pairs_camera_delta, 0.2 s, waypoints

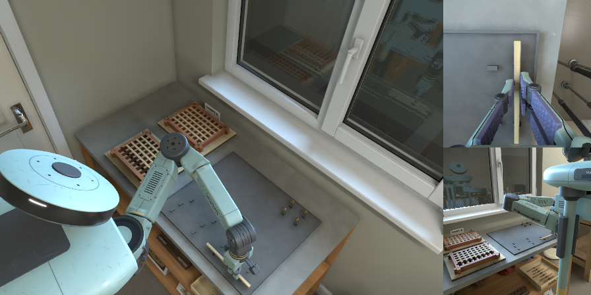R 48 419 1251, -4 66 75, -72 50 -48, 9. Base. Camera 1250, 4 -66 -75

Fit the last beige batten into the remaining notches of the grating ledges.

position x=-1 y=-12 z=-11 rotation rx=+0.4 ry=+0.1 rz=+0.1 grip=-9 | base forward=-1 left=+0 turn_left=+0.0
